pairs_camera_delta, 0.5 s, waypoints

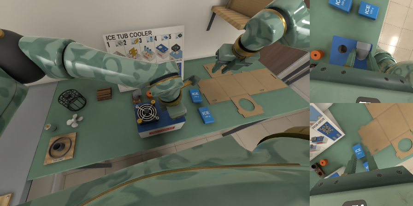R 275 -140 440, 3 21 98, 99 11 -5, 30. L 89 34 419, 32 42 85, 25 83 -50, 31. Base. Camera 518, 0 -52 -85

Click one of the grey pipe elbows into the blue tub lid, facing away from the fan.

R: position x=+0 y=+0 z=+0 | L: position x=+0 y=+0 z=+1 grip=-31 | base forward=+0 left=+0 turn_left=+0.0
